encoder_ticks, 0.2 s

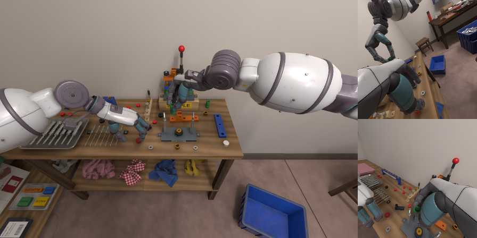R joints 105 46 -83 117 -118 51 -115, 683 20 221, -11 40 -91, 94 34 3, 15, tips 22 38 153, 34 73 155, 9 74 154. L joints 81 65 -62 119 97 -58 -36, 583 184 136, 1 -6 -100, -18 98 -6, 47, tips 21 -24 153, 34 -92 154, 9 -92 154. Torso joints 443. Base. Head 0 46. Camera 215 0 620, 69 0 -72, 0 -100 0
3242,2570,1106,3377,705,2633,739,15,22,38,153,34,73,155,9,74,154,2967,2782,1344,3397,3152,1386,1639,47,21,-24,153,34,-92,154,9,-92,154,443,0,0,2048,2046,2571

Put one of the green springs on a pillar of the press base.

3243,2518,1109,3344,685,2647,758,1,23,52,150,32,67,153,8,67,152,2967,2782,1344,3399,3151,1387,1641,47,21,-25,153,34,-92,154,9,-92,154,443,0,0,2048,2046,2571
